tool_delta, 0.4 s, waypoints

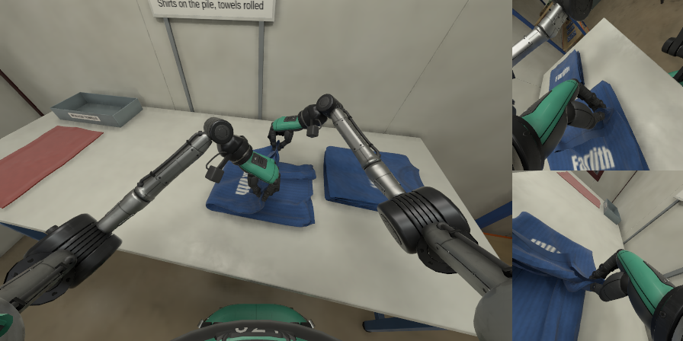R 72 425 507, -16 98 7, -91 -18 38, 0, tips 15 35 124, 24 49 125, 6 50 126, -10 43 56, -22 42 51. L 19 420 292, -1 100 0, -99 -1 14, 0, tips 14 -37 125, 25 -51 126, 6 -53 125, -10 -43 56, -22 -42 51. Base. Head 0 43. Camera 1343, 0 74 67, 100 0 0

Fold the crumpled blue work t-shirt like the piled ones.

R498491503492500500500t507543476i492478488m497478486r500500500l501499501 L500490505489500498499t508456474i492523488m499520487r500500500l500500500 B500500500 E499500
